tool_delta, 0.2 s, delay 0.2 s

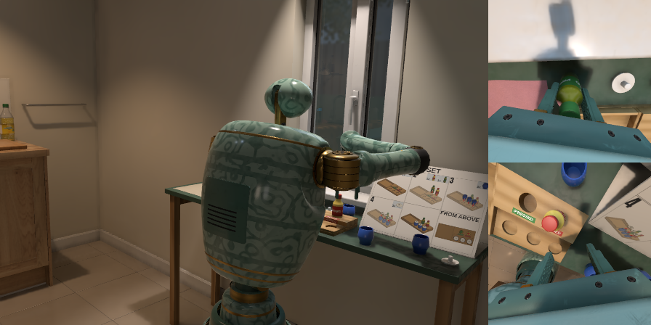R 411 396 1604, 0 100 1, 100 0 -4, 63. L 239 472 1977, -1 100 0, 53 1 -85, 41. Base. Camera 1314, 1 17 99, 100 -3 0

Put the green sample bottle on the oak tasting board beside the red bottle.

R401533517501499515512 L501501496500500500493 B500500500
